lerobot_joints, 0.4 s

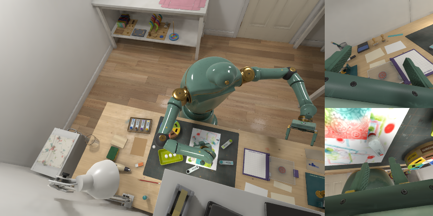R joints 105 46 -99 105 -101 120 -152, 402 -208 846, -59 6 -80, -17 -98 6, 42. L joints 80 79 -64 101 -41 32 76, 622 323 1003, 69 -70 -20, -68 -53 -51, 110. Torso joints 190. Base. Camera 665 -459 2060, -46 7 -89, 32 94 -9
{"right_j1.pos": 105.2, "right_j2.pos": 46.3, "right_j3.pos": -99.3, "right_j4.pos": 104.7, "right_j5.pos": -101.1, "right_j6.pos": 120.4, "right_j7.pos": -152.1, "right_grip.pos": 38, "left_j1.pos": 79.6, "left_j2.pos": 78.9, "left_j3.pos": -64.0, "left_j4.pos": 100.7, "left_j5.pos": -40.8, "left_j6.pos": 32.3, "left_j7.pos": 76.1, "left_grip.pos": 100, "t1.pos": 190.2, "forward.pos": 0.0, "left.pos": 0.0, "turn_left.pos": 0.0}

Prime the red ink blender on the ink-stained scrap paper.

{"right_j1.pos": 104.9, "right_j2.pos": 45.1, "right_j3.pos": -101.0, "right_j4.pos": 104.5, "right_j5.pos": -101.8, "right_j6.pos": 120.2, "right_j7.pos": -159.6, "right_grip.pos": 38, "left_j1.pos": 79.6, "left_j2.pos": 78.8, "left_j3.pos": -64.0, "left_j4.pos": 100.7, "left_j5.pos": -40.7, "left_j6.pos": 32.3, "left_j7.pos": 76.1, "left_grip.pos": 100, "t1.pos": 190.2, "forward.pos": 0.0, "left.pos": 0.0, "turn_left.pos": 0.0}
